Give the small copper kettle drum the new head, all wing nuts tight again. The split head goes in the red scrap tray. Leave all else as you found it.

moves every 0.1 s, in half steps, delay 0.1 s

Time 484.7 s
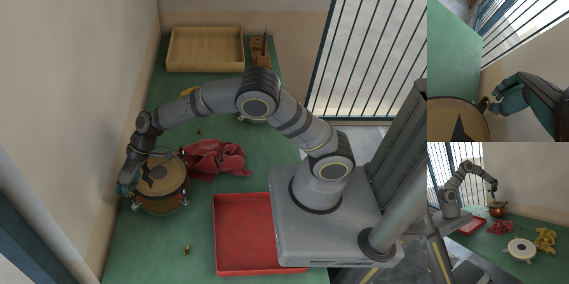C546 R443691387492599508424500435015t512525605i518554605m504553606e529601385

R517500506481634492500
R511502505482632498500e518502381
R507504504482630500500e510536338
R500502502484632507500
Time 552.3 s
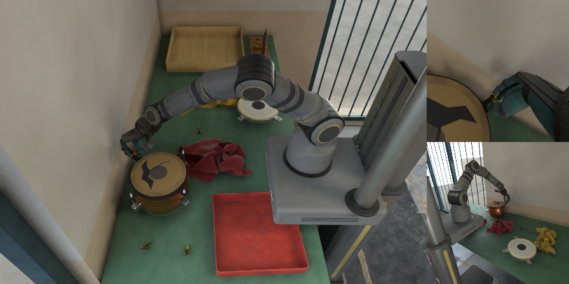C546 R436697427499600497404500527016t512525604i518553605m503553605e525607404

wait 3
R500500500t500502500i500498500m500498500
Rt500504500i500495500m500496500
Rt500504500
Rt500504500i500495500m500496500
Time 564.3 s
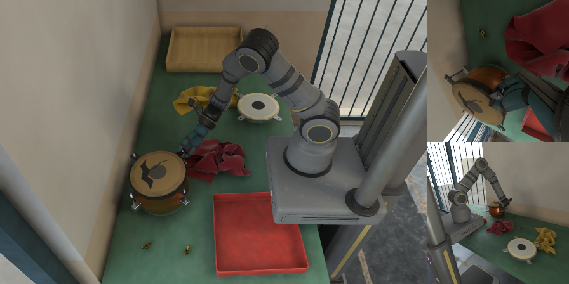C546 R474696430435493424493600498010t513534604i518556606m503556606e528605430

R500504500476498531500t501512495i499488497m501494498
R500502500475498529500t504529482i498476490m501488495
R498502500475498527500t508540465i498467481m501482491
R500500500476498521500t509540462i498466478m501483491
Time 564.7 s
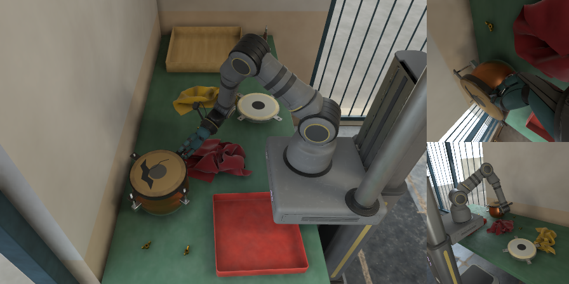C546 R474696430439471426476596483000t513540602i517552605m503552604e524613437

R498498500479498518500
R498496500484498515500i498467479
R498490500489498510500i498468480
R499484498
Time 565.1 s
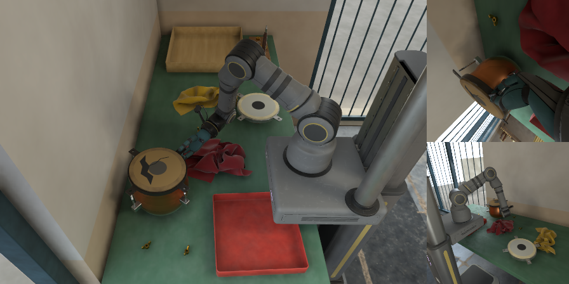C546 R474696430442460428469592474000t515540602i519551604m505552604e523618441

R499470498496500501500
R500458498500500500500e512468482
R502440500503500497500e523448473
R500424500508500494500e533434463
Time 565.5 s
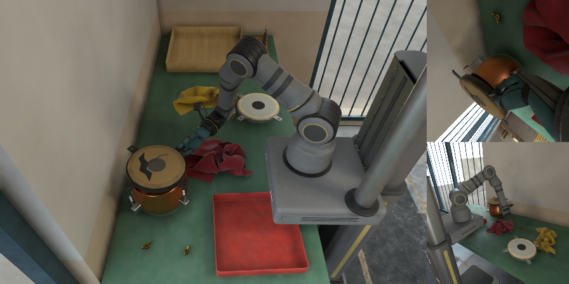C546 R474690430442461428470592474000t515540602i518551604m505553604e525613438

R499416498512502491500
R498416500515502489500
R500432500512502491500
R500446500508500494500
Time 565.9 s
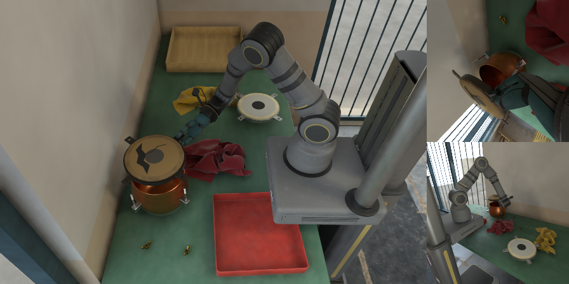C546 R474676430439472426477596483000t515540602i518551604m506553604e535599431

R500468500503500497500t507539464m498482491
hold
hold
R500498500497500503500
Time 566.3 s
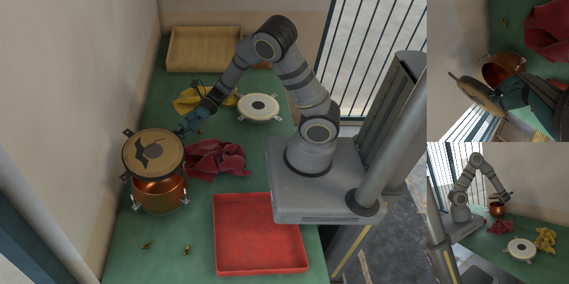C546 R474673430438475425479597485000t514540602i518550604m509553604e538596429

Rt509539463m495481490
hold
hold
B498499500
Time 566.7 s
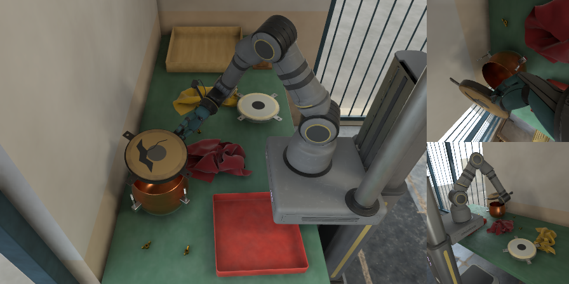C546 R474673430438475425478596485000t512540602i517550604m505553604e538596429

B490496500
Rt511539463i499469480m500482491 B479492500
B468487500
B458483500
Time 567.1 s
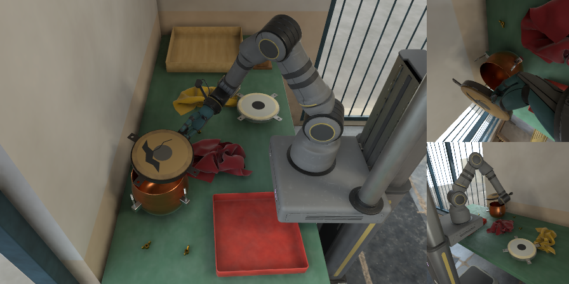C546 R481673432438475425478596485000t513540602i517550604m501552604e545596431

Rm503484493 B450480500
B443477500
B438475500
R501498502m501483491 B434474500
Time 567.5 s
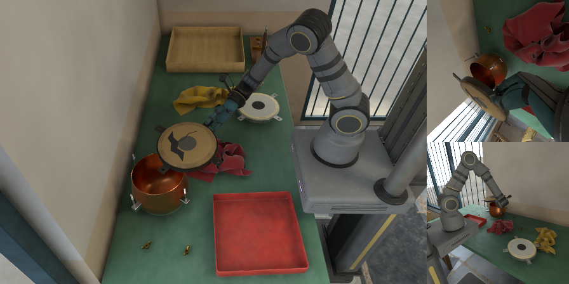C546 R504673441438475425478596485000t514540602i518550604m504552604e568596440

B434474500
B435474500
B438475500
B444477500
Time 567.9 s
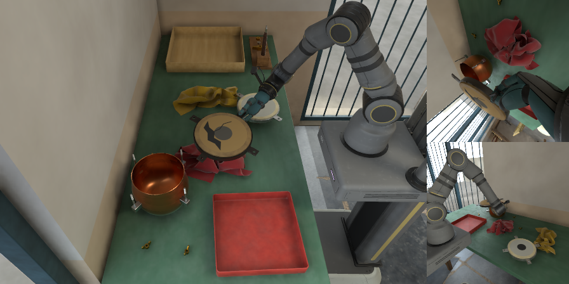C546 R527673450438475425478596485000t514540602i518550604m505552604e588596448

B451480500
B460484500
B470488501
B481493501
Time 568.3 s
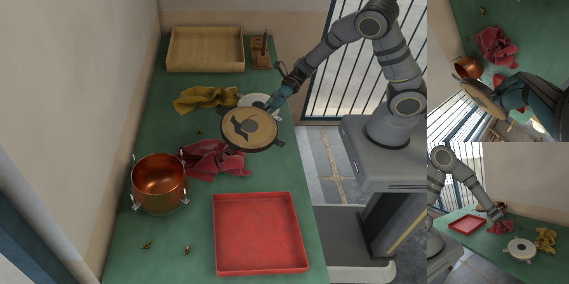C546 R548672457438474425478596485000t514540602i518550604m505552604e611596456

hold
hold
hold
hold
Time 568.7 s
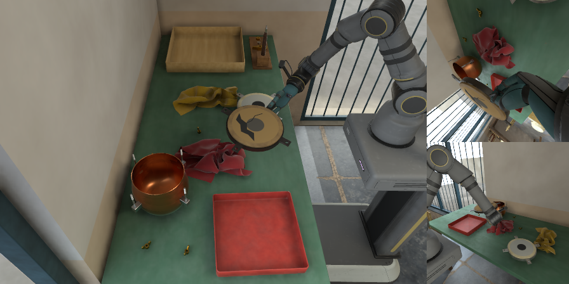C546 R550673458439475425478596485000t514540602i518550604m505552604e613596457

hold
hold
hold
R497504477499500498500
R495512452499502494500
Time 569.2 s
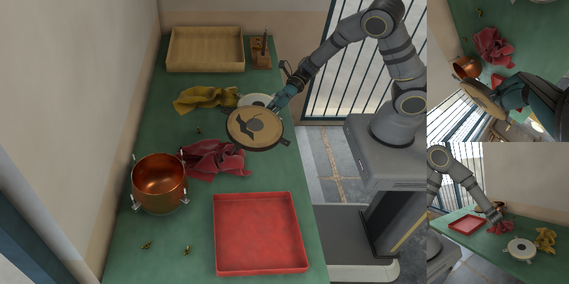C546 R550673458438475425478596485000t514540602i518550604m505552604e613596457

R493520418503502488500
R491524399504502484500
R488528386505502481500
R487530382505502479500
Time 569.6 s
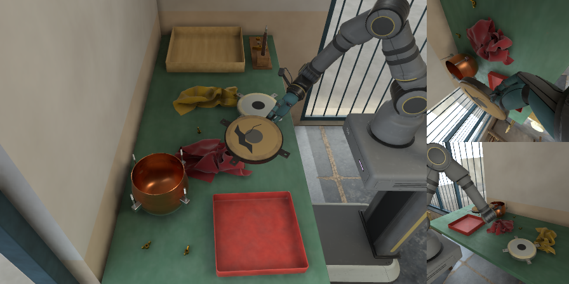C546 R548677443436481426486598488000t514540602i518550604m505552604e616593450

R487530382505502481500
R489530382505500481500
R489530382505500481500
R489530380505500479500
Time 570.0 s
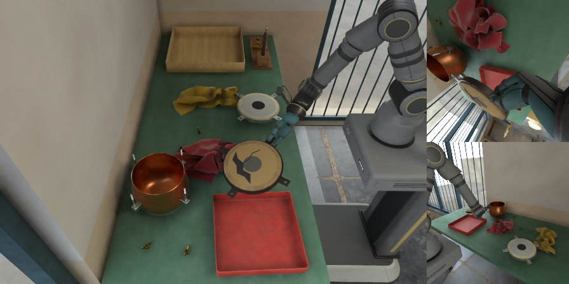C546 R546683422434493426499600492000t514540602i518550604m505552604e616592443

R488530376505500479500i497469481m499482490
R489530374505500479500
R487528380505500481500
R488526394502500482500
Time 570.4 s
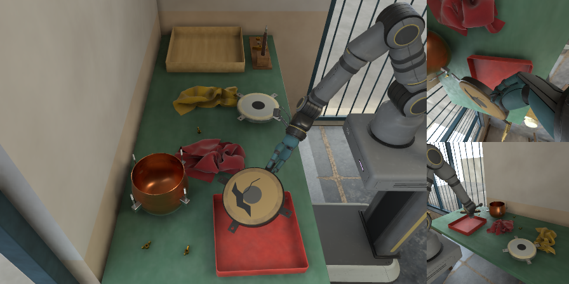C546 R544689403433504425511599496000t514540602i519550604m505552604e615593437

R491520418501500486500
R493514441500500490500
R497506469
R499500487
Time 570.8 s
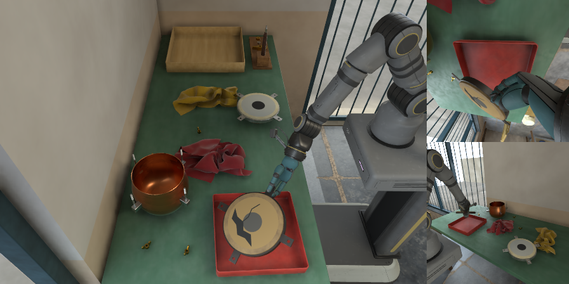C546 R542694385434513426521598498000t514540602i519550604m504552604e611596431

hold
hold
hold
hold
hold
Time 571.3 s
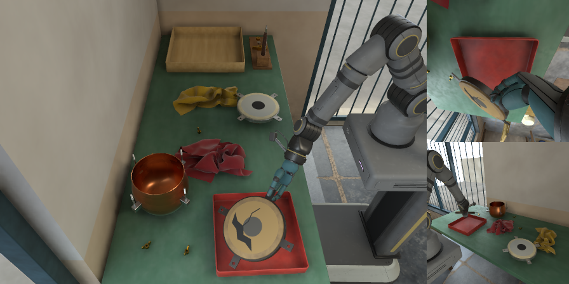C546 R542694385434514426522598499000t514540602i519550604m504552604e611596431

R499496504
hold
hold
Rt508539464
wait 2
R498518508510500502500
R495540513521498505500
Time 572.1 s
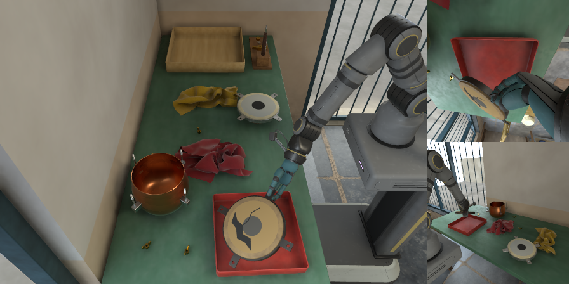C546 R542694385434514426522598499000t514540602i519550604m504552604e611596431

R496562518531498501500e480522471
R498568516534496496500
R505568515532498487500
R507562514529498482500
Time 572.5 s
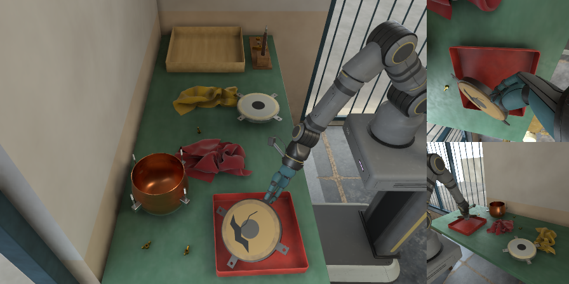C546 R542705387436528428523596518000t514540602i519550604m504552604e607601426

R507558514523500481500
R507556514518500484500
R507554512514500485500t508537467i496469480
R508550510510500486500
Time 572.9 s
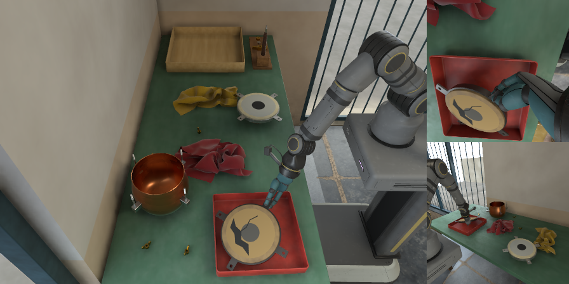C546 R543717390440545433532589531000t514542601i519551605m504552604e603606423

R504544507507500489500t508535469i496468479
R503538505506500493500
R501524504503500497500
R501510502503500497500t508534470m500481488
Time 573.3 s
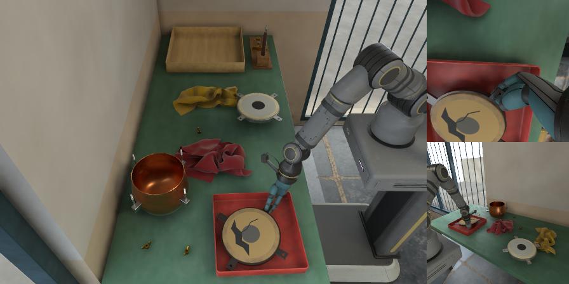C546 R544725391444551435538586535000t514543600i519551605m504552605e601611419

hold
hold
Rt507533471m499480488
R501500502502500499500t505527480i497474486m499483491
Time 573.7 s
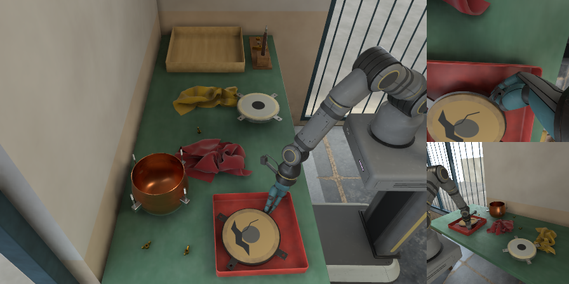C546 R544725391444552436539585535000t514543600i519551605m505553605e601611419

Rt502510495i499490497m499494498
Rt500499500i500501500m500501500
R504498507505500497500t500499500
R511498513507500496500t500498500i500501500m500501500
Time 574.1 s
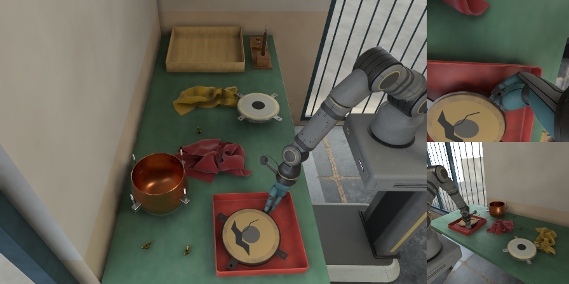C546 R544725391444553436539585536000t514542601i520554606m506554606e601611418

R518500519514500493500t500498500i500501499m500501499
R523500524518500492500t500492501i500504499m500505499
R523496524523500489500t500485502i499504499m499506499
R520490521524500487500t500485503i498504500m499505500
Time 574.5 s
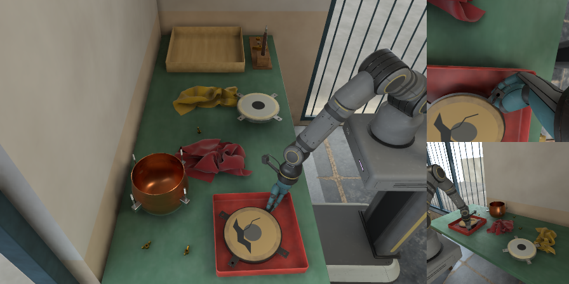C546 R547726394446559440542581542005t513539601i520556605m506557605e604610414

R514474518520500486500m498503500
R511458513513500489500t499495502i498501501m498501500
R508434510508500492500i499498500m499498500
R504420507505500495500t500499500i500496500m500496500
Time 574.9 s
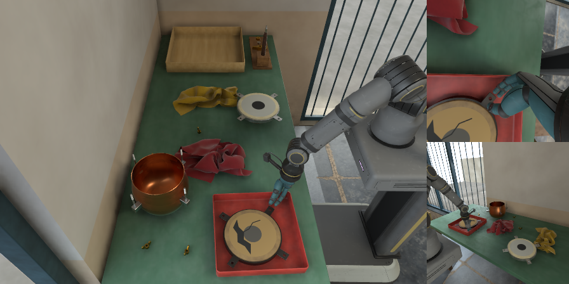C546 R550722397451570447547572551024t513524604i518560605m504562605e611609407

R501416504t500499500i501495500m500495500
R500426502m500495500
R500438500m500497500
R500450500
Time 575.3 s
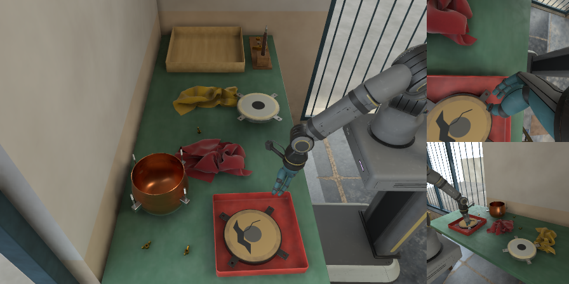C546 R551707398453572449549570553020t513523604i518556605m504557605e620601408

R500468500
R498484501
hold
hold
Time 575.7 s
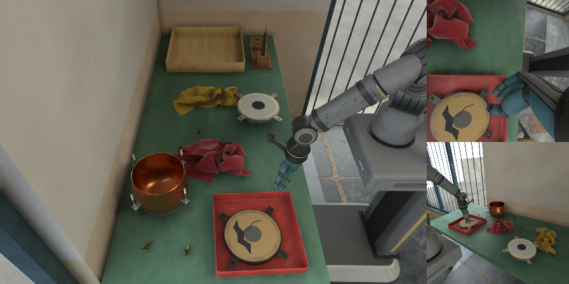C546 R551702398453572449549570553020t513523604i518555605m504556605e622599409

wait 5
R500500502
hold
hold
B503497500
R500500500 B512488500
B524477500
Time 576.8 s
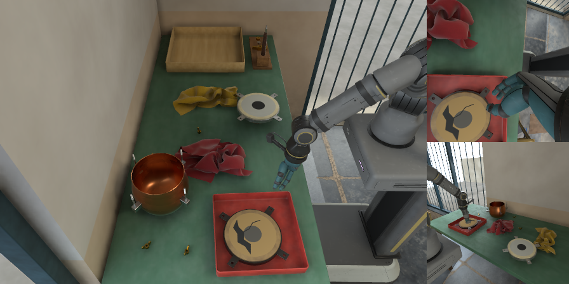C546 R550702398453572449549570553020t513523604i518555605m504556605e620599411

B532469501
B532469501
B525476500
B513488500
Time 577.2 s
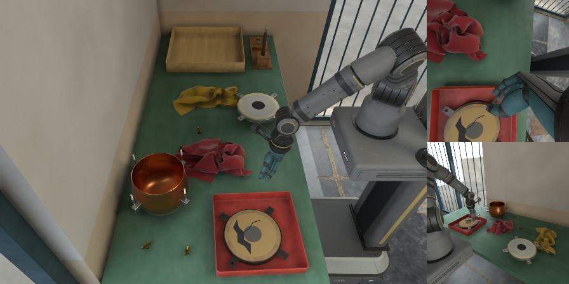C546 R538702410453572449549570553020t513523604i518555605m504556605e608599422

hold
hold
hold
hold
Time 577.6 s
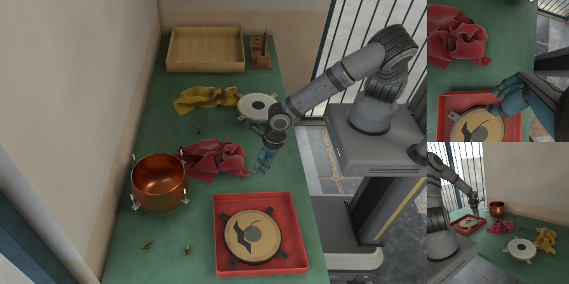C546 R537702411453572449549570553020t513523604i518555605m504556605e607599423

R501500529498500501500t500497500i500503500m500503500
R505500559497500503500t500495500i500505500m500505500
R507500602495502505500
R509500634492502506500
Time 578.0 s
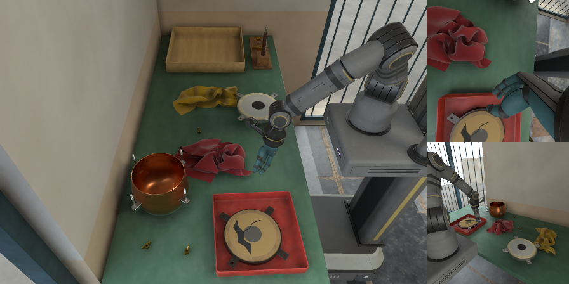C546 R537702417452571448548571552026t513520604i518559605m504559605e607597427

R511500655490502508500
R513500663490502508500
R515500664492502508500
R519500663492502508500
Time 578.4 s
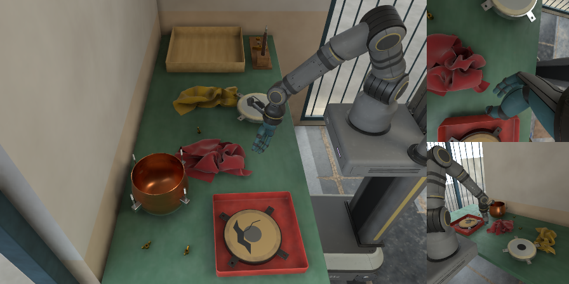C546 R539702444448565445545576547030t513518604i518560605m504561605e603593442

R526502660492502508500
R534502660492502508500
R539502657492502508500e474514568
R543502658492502508500
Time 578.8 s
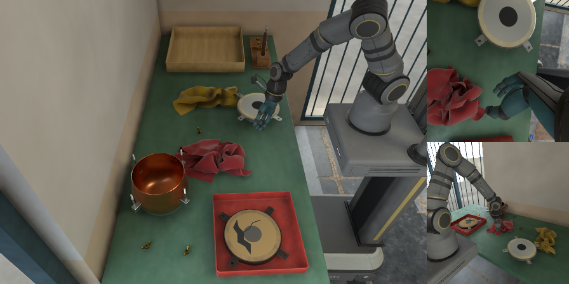C546 R543702469445560442542580543030t513518604i518560605m504561605e600593452

R543502656491502510500
R545502657491502510500
R554500653491502510500
R566500647492502508500
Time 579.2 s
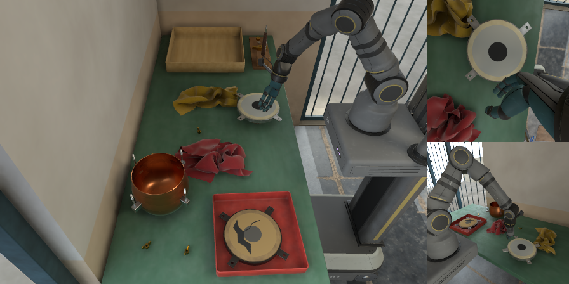C546 R551702500440552439537585537030t513518604i518560605m504561605e594600470

R579500642492502508500
R587502636492504508500
R592502633492504508500
R589508628492502508500
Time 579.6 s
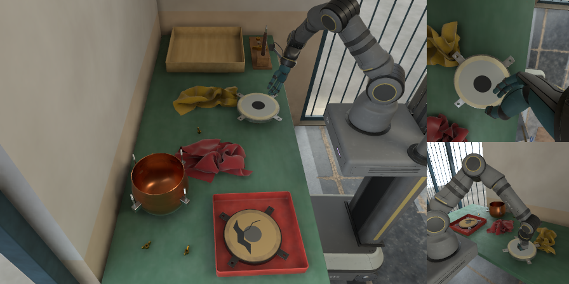C546 R565702525437546438533589532030t513518604i518560605m504561605e595607487

R573532608492502508500e519574593
R552558582494502509500
R529568550494502507500
R512560527497502505500
